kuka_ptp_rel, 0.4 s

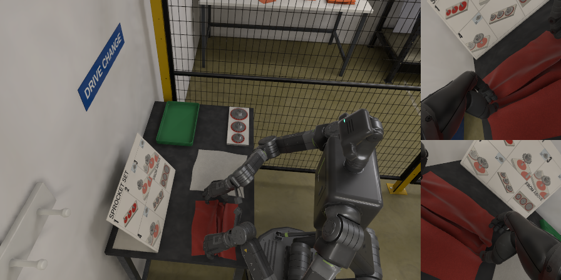R joints 54 9 -64 100 20 -92 56, 474 52 881, 1 0 -100, 98 20 1, 60, tips 15 9 124, 21 84 126, 4 84 126, -12 85 121, -27 87 109. L joints 25 48 -32 125 23 -89 56, 435 258 865, 2 1 -100, -98 -21 -2, 4, tips 15 -28 124, 21 -45 124, 4 -50 125, -12 -47 122, -27 -49 109. Torso joints 294. Base. Camera 335 728 2073, 16 -65 -75, -97 -26 1

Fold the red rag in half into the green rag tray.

R: PTP_REL {A1 -1.02, A2 0.21, A3 -0.38, A4 0.15, A5 -0.71, A6 0.90, A7 0.47}
R: GRIP(48.6)
R: SET_thumb({thumb_x 0.3, thumb_y 5.8, thumb_z 0.1})
R: SET_index({index_x 0.0, index_y -5.2, index_z 0.0})
R: SET_middle({middle_x 0.2, middle_y -4.9, middle_z 0.2})
R: SET_ring({ring_x 0.0, ring_y -6.0, ring_z 0.0})
R: SET_little({little_x 0.3, little_y -4.3, little_z -0.3})
L: GRIP(4.6)
